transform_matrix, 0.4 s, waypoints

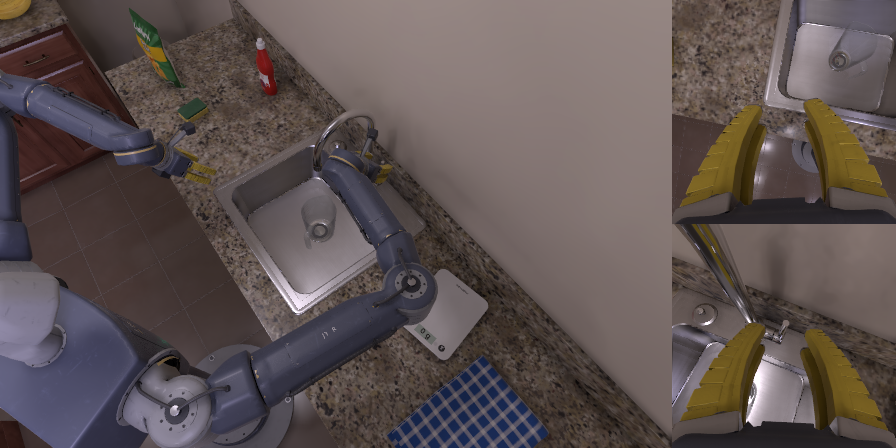R 798 -253 1079, 70 -12 -71, -16 -99 0, 49. L 524 169 1126, 47 -8 -88, -17 -99 0, 52. Camera 138 -477 2006, 41 23 -88, 47 -88 -1
right matrix: 0.698 -0.165 0.697 0.798 -0.115 -0.986 -0.118 -0.253 0.707 0.002 -0.708 1.079; gripper: 0.049
left matrix: 0.869 -0.169 0.465 0.524 -0.150 -0.986 -0.077 0.169 0.472 -0.002 -0.882 1.126; gripper: 0.052

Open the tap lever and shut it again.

right matrix: 0.692 -0.159 0.704 0.832 -0.115 -0.987 -0.110 -0.260 0.712 -0.005 -0.702 1.045; gripper: 0.048
left matrix: 0.873 -0.160 0.460 0.525 -0.140 -0.987 -0.078 0.168 0.466 0.004 -0.885 1.126; gripper: 0.051
